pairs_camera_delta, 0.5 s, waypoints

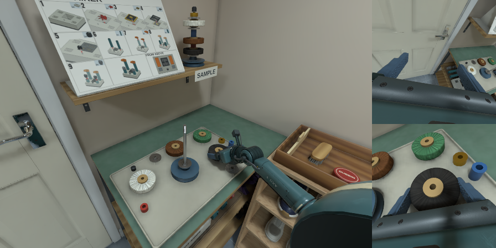R 157 133 779, -38 9 92, 89 -24 39, 96. L -530 100 73, -24 -5 97, 95 -21 23, 110. Base. Head -27 32. Camera 551, 0 -85 -53

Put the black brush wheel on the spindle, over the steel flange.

R: position x=-3 y=-24 z=-18 rotation rx=+0.0 ry=-1.3 rz=-0.8 grip=-10 | L: position x=+0 y=+0 z=+0 | base forward=+0 left=+0 turn_left=+0.0
